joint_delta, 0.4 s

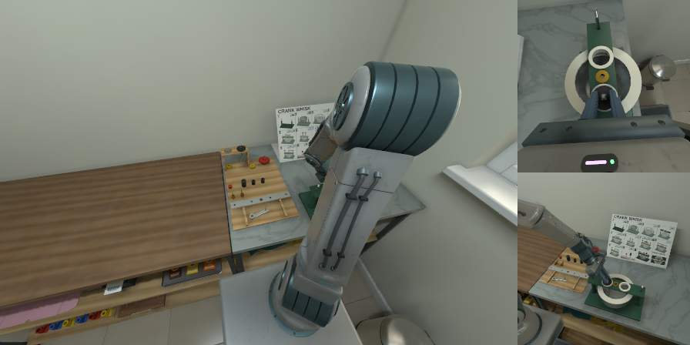R joints 37 12 11 132 -62 38 116, 370 -287 157, -2 -57 -82, -100 3 0, 21. Torso joints 533. Base. Head -14 46. Camera 2 130 696, 68 -17 -72, -25 -97 0

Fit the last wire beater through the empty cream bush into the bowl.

R478471525483565548464500 B500500500
